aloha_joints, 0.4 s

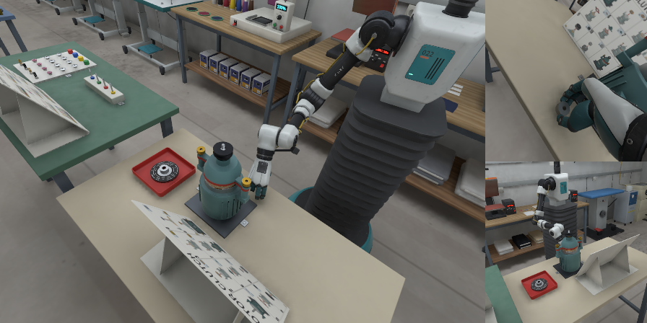R joints -1 24 98 32 -59 -14, 442 -335 16, 0 0 -100, 96 26 0, 26, tips 15 26 124, 24 67 126, 6 67 126, -10 40 66, -21 39 59. Torso joints 374. Base. Camera 1012 -171 770, -64 -28 -71, -48 87 8
[-0.013, 0.421, 1.702, 0.567, -1.023, -0.249, 0.27, 0.015, 0.026, 0.124, 0.024, 0.067, 0.126, 0.006, 0.067, 0.126, -0.010, 0.040, 0.066, -0.021, 0.039, 0.059, 0.374, 0.000, 0.000, 0.000]

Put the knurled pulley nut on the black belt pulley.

[-0.013, 0.421, 1.702, 0.567, -1.023, -0.249, 0.09, 0.017, 0.048, 0.117, 0.023, 0.057, 0.122, 0.005, 0.058, 0.121, -0.010, 0.040, 0.063, -0.021, 0.039, 0.057, 0.374, 0.000, 0.000, 0.000]
